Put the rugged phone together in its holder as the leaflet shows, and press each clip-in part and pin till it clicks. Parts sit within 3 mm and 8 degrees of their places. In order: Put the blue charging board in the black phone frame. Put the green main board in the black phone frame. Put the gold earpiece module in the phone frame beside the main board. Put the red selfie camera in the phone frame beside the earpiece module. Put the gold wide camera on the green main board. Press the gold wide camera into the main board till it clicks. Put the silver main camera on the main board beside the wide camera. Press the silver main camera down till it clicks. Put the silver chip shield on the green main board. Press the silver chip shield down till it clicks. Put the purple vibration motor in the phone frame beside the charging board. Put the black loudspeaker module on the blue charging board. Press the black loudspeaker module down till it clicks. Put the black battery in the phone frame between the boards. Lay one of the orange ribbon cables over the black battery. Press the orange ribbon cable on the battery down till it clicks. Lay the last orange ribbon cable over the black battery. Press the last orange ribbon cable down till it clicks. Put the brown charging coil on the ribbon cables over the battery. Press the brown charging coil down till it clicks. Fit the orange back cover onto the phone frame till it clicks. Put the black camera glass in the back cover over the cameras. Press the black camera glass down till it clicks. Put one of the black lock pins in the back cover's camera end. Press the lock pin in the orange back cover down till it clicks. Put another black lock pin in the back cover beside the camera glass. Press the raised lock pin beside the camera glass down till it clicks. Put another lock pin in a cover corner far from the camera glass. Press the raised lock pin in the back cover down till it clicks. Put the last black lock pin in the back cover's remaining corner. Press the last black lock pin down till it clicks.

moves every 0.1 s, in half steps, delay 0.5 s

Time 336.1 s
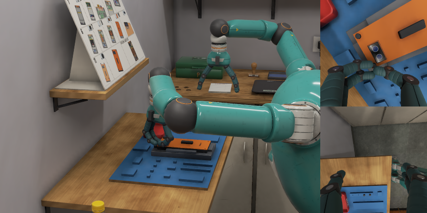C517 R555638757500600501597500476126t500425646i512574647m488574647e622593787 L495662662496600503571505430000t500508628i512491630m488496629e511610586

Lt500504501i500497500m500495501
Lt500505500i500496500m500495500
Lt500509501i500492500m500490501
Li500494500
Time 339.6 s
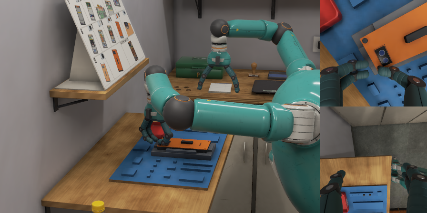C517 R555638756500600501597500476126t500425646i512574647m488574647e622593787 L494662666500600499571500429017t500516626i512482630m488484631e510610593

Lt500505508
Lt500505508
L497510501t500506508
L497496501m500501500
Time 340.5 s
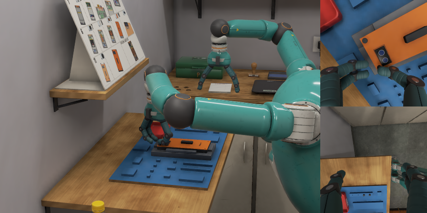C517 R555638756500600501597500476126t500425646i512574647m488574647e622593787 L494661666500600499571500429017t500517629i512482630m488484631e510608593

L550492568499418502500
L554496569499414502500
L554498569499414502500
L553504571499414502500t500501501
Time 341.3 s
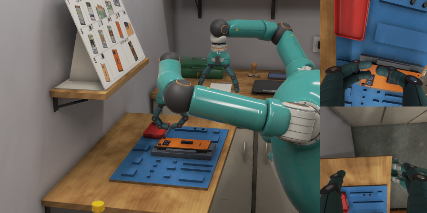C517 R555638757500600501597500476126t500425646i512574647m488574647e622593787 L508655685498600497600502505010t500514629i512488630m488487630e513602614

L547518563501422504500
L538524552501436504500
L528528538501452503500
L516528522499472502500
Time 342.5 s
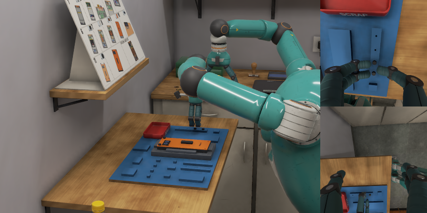C517 R555638757500600501597500476126t500425646i512574647m488574647e622593787 L531665715498600494525507597011t500515629i512487630m488487630e524602644

L502504501499502502500
L502508501
L501510503
L500510500
L500508500
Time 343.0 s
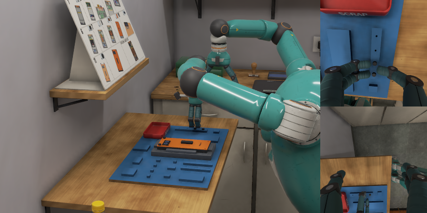C517 R555638757500600501597500476126t500425646i512574647m488574647e622593787 L530665715498600494525507597011t500515629i512487630m488487630e524602644

hold
L500502500
Lt500495500i500504500m500504500
Li500505500m500505500
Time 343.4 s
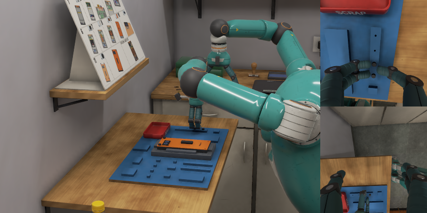C517 R555638757500600501597500476126t500425646i512574647m488574647e622593787 L531667715497600494526507596011t500515629i512487630m488487630e524603644

Lt500495500i500505500m500505500
Lt500496500i500505500m500505500
Lt500501500i500500499m500505500
Lt500500499i500502499m500500499
Lt500497497i500503497m500500498
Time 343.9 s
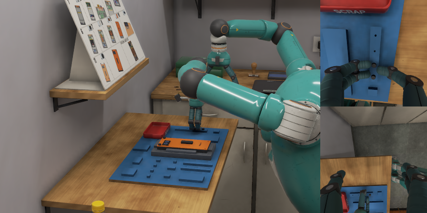C517 R555638757500600501597500476126t500425646i512574647m488574647e622593787 L531668715497600494526507596007t500512629i512489631m488488631e524604644

Lm500500499
Li500504499
hold
hold
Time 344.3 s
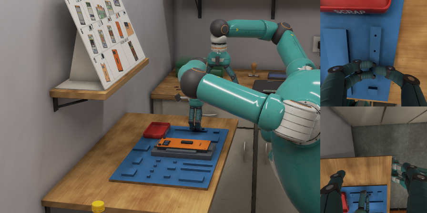C517 R555638757500600501597500476126t500425646i512574647m488574647e622593787 L531668715497600494526507596002t500511630i512490631m488494631e524603644

Lt500498499i500503499
Lt500499500i500501499
Lt500501500i500499499m500499500
Lt500503500i500497500m500497500
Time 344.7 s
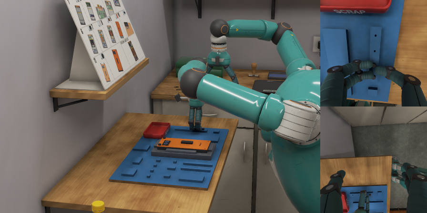C517 R555638757500600501597500476126t500425646i512574647m488574647e622593787 L531668715497600494526507596002t500511629i512490631m488494629e524603644

Lt500504500i500496500m500496500
Lt500503500m500494501
hold
hold
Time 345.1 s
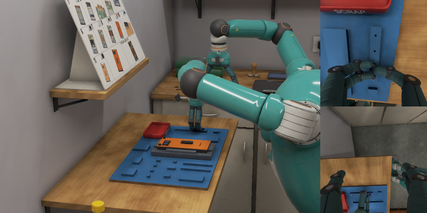C517 R555638757500600501597500476126t500425646i512574647m488574647e622593787 L531668715497600494526507596002t500511630i512490631m488494629e524603644

hold
hold
hold
hold
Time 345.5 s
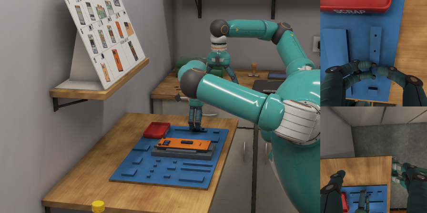C517 R555638757500600501597500476126t500425646i512574647m488574647e622593787 L531668715497600494526507596010t500514630i512487631m488489630e524604644

L500502500
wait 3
Lt500494500i500506499m500505500
hold
hold
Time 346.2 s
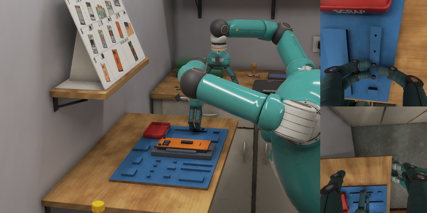C517 R555638757500600501597500476126t500425646i512574647m488574647e622593787 L531668715497600494526507596011t500514629i512486631m488487630e524604644

Lt500501500i500501500m500505500
Lt500500499m500500501
Lt500498498i500503498m500500499
Lt500497498m500500499
Li500504498m500502498
Lt500497498m500501499
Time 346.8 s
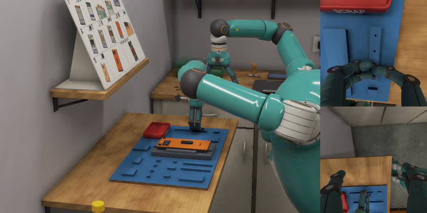C517 R555638757500600501597500476126t500425646i512574647m488574647e622593787 L531668715497600494526507596002t500511630i512490631m488493630e524604644

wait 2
L500498500
L500494500
L500488500
L501482498
L501470492
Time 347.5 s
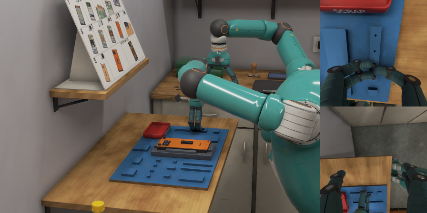C517 R555638757500600501597500476126t500425646i512574647m488574647e622593787 L531668715497600494526507596002t500511629i512490631m488494629e524604644

L502458480
L504454455
L504456428
L504464407e471466413
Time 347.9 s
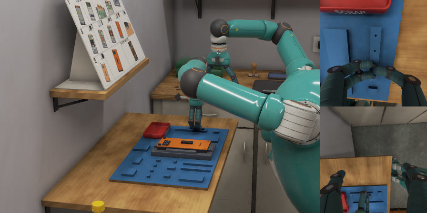C517 R555638757500600501597500476126t500425646i512574647m488574647e622593787 L531666715497600493526507596002t500511629i512490631m488494629e524602644

L506474395e472472403
L507482391e476480398
L506490389e481488395
R500500500 L506496389e486494393
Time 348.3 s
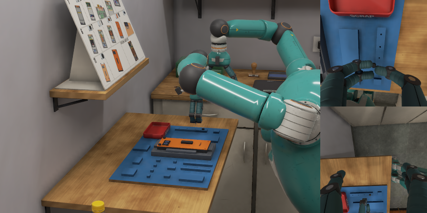C517 R555638757500600501597500476126t500425646i512574647m488574647e622593787 L531657705497600494526507596002t500511629i512490631m488494629e521596635

L508502389499500497500e493498395
L506508395
L506516403
L504518428
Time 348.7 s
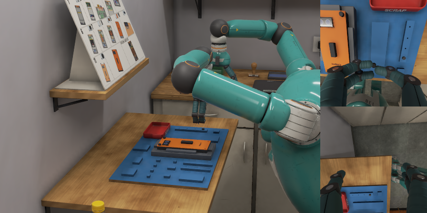C517 R555638757500600501597500476126t500425646i512574647m488574647e622593787 L533652685497600494526506596002t500511629i512490631m488494629e516591613

L504522453
L501520477
L500516494
L500510500
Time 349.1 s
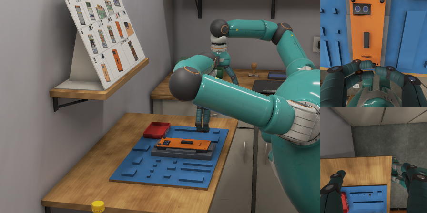C517 R555638757500600501597500476126t500425646i512574647m488574647e622593788 L534653662498600495526506596002t500511629i512490631m488494629e515592590

L500506500
hold
L500502500
hold
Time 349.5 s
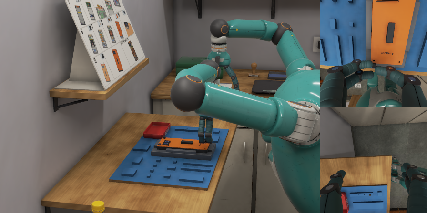C517 R555638757500600501597500476126t500425646i512574647m488574647e622593788 L535657653498600494526506596002t500511629i512490631m488494629e515595584

hold
hold
L500502500
L500504500500498500500
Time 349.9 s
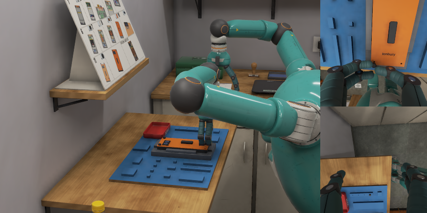C517 R555638757500600501597500476126t500425646i512574647m488574647e622593787 L535659653499600494526506596002t500511629i512490631m488494629e515595584

L500504500
hold
hold
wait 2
L500502500
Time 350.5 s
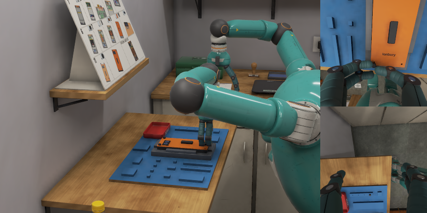C517 R555638757500600501597500476126t500425646i512574647m488574647e622593787 L535659653499600494525506597002t500511629i512490631m488494629e515595584

hold
L500504500
hold
L500504500
hold
L500502500
L500502500
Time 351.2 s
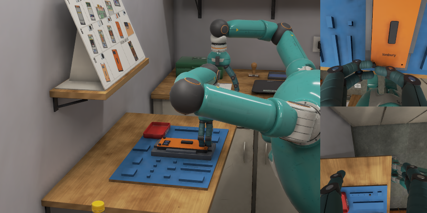C517 R555638757500600501597500476126t500425646i512574647m488574647e622593787 L535660653499600494525506597002t500511629i512490631m488494629e515596584

L500504500
hold
hold
hold
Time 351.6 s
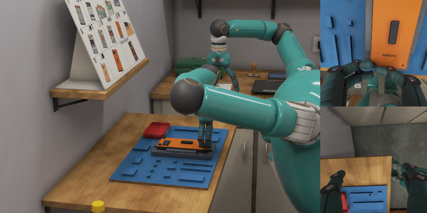C517 R555638757500600501597500476126t500425646i512574647m488574647e622593787 L535660653499600494525506597002t500511629i512490631m488494629e515596584

hold
L500502500t500497499i500505497m500501500
hold
L500504500
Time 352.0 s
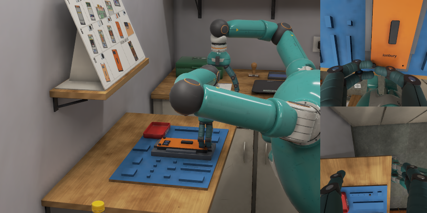C517 R555638757500600501597500476126t500425646i512574647m488574647e622593787 L535660653499600494525506597002t500511629i512490631m488494629e515596584

Lt500496498
L500504500
L500506500
hold
hold
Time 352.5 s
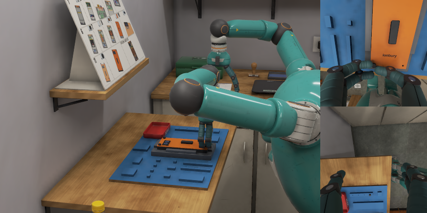C517 R555638757500600501597500476126t500425646i512574647m488574647e622593787 L535661653498600494525506597002t500511629i512490630m488495629e515596584

hold
hold
hold
hold
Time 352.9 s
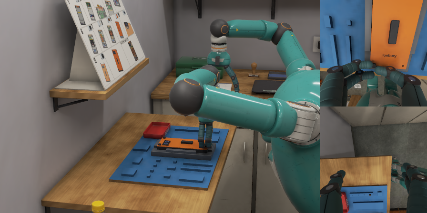C517 R555638757500600501597500476126t500425646i512574647m488574647e622593787 L535661653498600494525506597002t500511629i512490630m488495629e515596585

L498506499
hold
L499508497
hold
Lt500497499i500504499m500501500
hold
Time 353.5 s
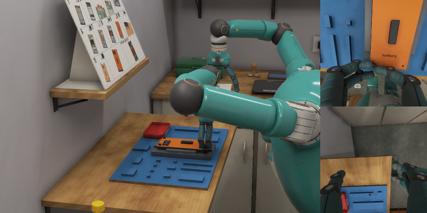C517 R555638757500600501597500476126t500425646i512574647m488574647e622593787 L535661653498600494525506597002t500511629i512490630m488495629e515596585

hold
hold
hold
hold
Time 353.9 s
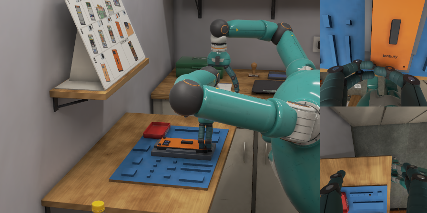C517 R555638757500600501597500476126t500425646i512574647m488574647e622593787 L535662653499600494525506597000t500509628i512491629m488495629e515597584

L499504502t500497499i500506498m500501499
L499506502
Lt500496499
L498506499
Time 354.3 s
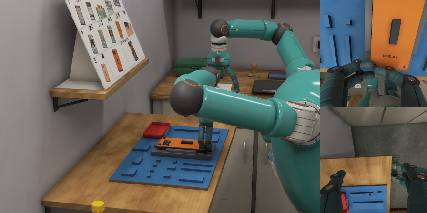C517 R555638757500600501597500476126t500425646i512574647m488574647e622593787 L535662653499600494525506597000t500509628i512491630m488496629e515597584

L498508499
hold
L500508500
hold
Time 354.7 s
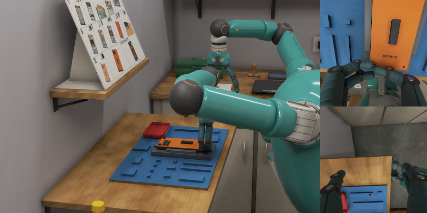C517 R555638757500600501597500476126t500425646i512574647m488574647e622593787 L535662653498600494525506597000t500508628i512491630m488496628e514597585

hold
hold
hold
L500508500i500507497m500501500
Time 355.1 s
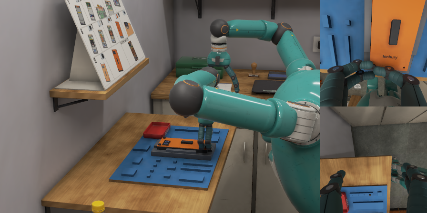C517 R555638757500600501597500476126t500425646i512574647m488574647e622593787 L534662653498600494525506597000t500508628i512491630m488496628e514597585

hold
L502510501
L502512501
hold
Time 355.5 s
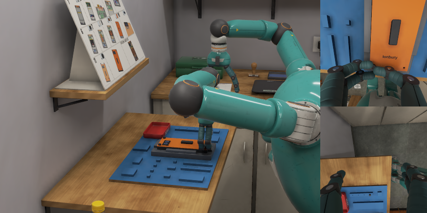C517 R555638757500600501597500476126t500425646i512574647m488574647e622593787 L535662653498600494525506597000t500508628i512491630m488496628e514597585

L501510498
hold
hold
hold
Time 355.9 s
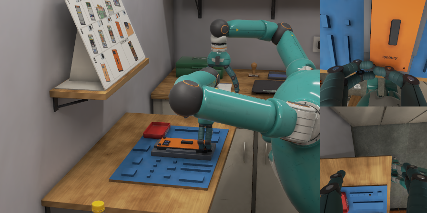C517 R555638757500600501597500476126t500425646i512574647m488574647e622593787 L535663653498600494525506597000t500508627i512491629m488497628e514597585

hold
L503510497e500500500
Le501498498
hold
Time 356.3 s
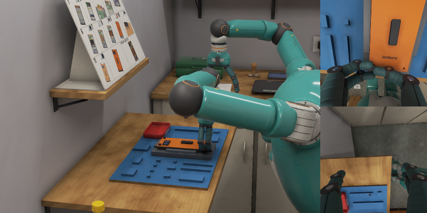C517 R555638757500600501597500476126t500425646i512574647m488574647e622593787 L535663653498600494525506597000t500508627i512491629m488497628e514597585

hold
hold
hold
L503512499
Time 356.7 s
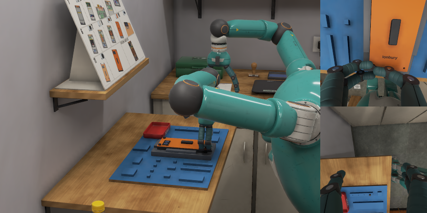C517 R555638757501600501597500476126t500425646i512574647m488574647e622593787 L535663653498600494525506597000t500508627i512491629m488497628e514597585

L503514499i500508497m500501499
L503516497
L503518497
L503520497t500495499i500507499
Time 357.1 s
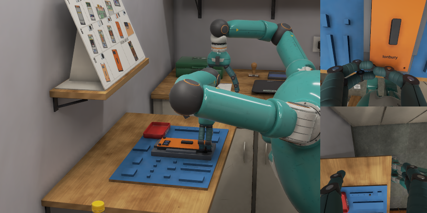C517 R555638757500600501597500476126t500425646i512574647m488574647e622594788 L535663653498600494525506597000t500508627i512491629m488497628e515597585

hold
L501522496
L501524496
L501524496
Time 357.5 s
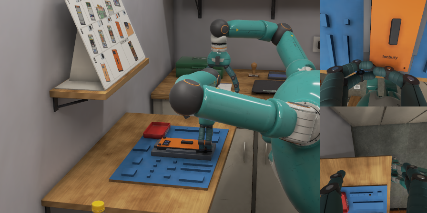C517 R555638757500600501597500476126t500425646i512574647m488574647e622594788 L535663653498600495525506597000t500507626i512490628m488497628e514597585

hold
L501520496
L501514496
L501508496
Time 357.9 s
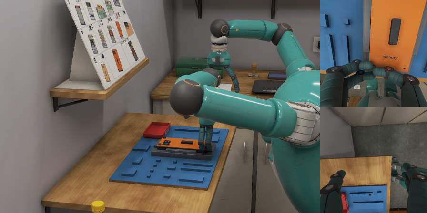C517 R555638757500600501597500476126t500425646i512574647m488574647e622594788 L535663653497600495525506597000t500507626i512490628m488497628e514597585

L501504496
L501500496
L501496498
hold
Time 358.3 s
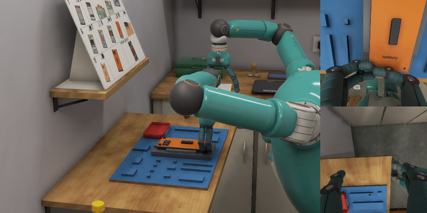C517 R555638757500600501597500476126t500425646i512574647m488574647e622594788 L535663653498600495525506597000t500507626i512490628m488497627e514597585

L500500500t500496497i500508496
L500500500
hold
hold
